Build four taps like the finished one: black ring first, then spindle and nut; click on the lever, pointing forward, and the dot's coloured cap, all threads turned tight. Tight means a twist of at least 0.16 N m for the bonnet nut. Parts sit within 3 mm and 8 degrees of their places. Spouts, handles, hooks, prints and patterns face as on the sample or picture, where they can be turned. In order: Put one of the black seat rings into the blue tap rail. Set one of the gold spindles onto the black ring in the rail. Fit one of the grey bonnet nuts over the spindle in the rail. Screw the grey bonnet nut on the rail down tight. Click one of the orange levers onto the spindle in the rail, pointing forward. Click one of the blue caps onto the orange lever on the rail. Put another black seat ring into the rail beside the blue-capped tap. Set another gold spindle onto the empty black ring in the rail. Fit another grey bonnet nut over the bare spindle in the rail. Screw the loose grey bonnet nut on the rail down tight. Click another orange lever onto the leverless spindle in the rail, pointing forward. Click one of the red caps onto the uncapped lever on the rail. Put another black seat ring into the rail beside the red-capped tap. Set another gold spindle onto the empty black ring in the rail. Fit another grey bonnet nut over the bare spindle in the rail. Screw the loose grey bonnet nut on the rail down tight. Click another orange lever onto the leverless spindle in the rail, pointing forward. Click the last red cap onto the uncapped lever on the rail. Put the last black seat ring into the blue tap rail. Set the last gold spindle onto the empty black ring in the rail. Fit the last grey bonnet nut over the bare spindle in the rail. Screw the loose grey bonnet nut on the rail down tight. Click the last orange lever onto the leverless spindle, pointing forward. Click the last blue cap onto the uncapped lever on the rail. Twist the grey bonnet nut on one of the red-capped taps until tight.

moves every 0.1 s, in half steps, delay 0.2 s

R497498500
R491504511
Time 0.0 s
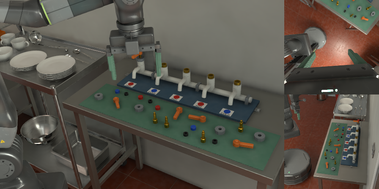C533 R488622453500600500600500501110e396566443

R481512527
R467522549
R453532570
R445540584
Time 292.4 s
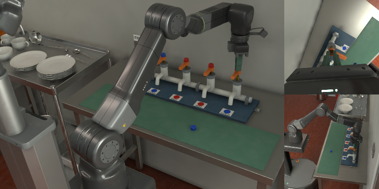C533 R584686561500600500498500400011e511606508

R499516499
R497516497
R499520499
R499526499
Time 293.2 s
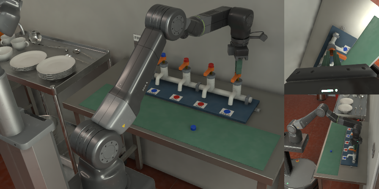C533 R584690561501600501496501400011e511607508

R499508499
R499496499
R499494499
hold
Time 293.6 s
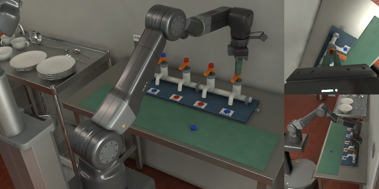C533 R584690561500600500496500400011e511607508

hold
R499494499500500500512
hold
hold
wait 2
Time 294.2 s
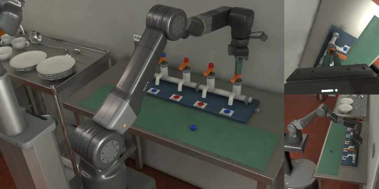C533 R584689561500600500496500400017e511607508

hold
hold
hold
R493484496
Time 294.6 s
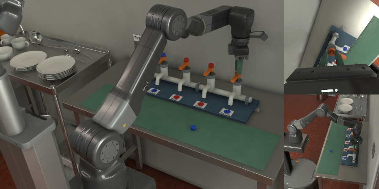C533 R584689561500600500496500400023e511607508

R486470488501498499500
R462470470501486499500
R439484451500472500512
R422500439500464500500
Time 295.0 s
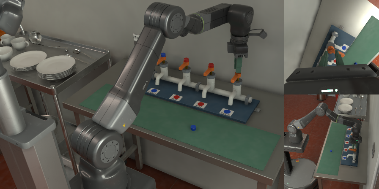C533 R581685558500600500500500400023e508602505

R418512438500458500500
R419524436499456501500
R421534438499456501500
R425544439500456500500
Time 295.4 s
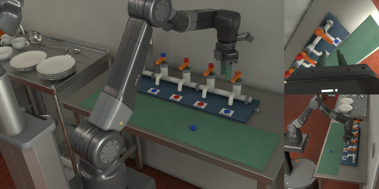C533 R564687545500600500530500405035e497588495

R428548442500456500500
R430554445500456500500
R432560446500458500500
R432562446499458501500
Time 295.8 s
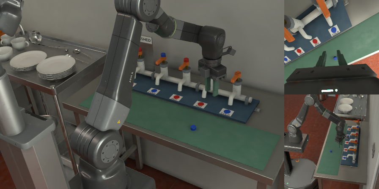C533 R549698532500600500559500419035e490582489

R437558449499458501500
R448548458500466500500
R460540467500476500500
R474530478500488500500
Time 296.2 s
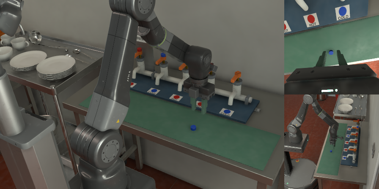C533 R537710522500600500580500440035e488580488

R483522488500496500500
R492514494
R497508497
hold
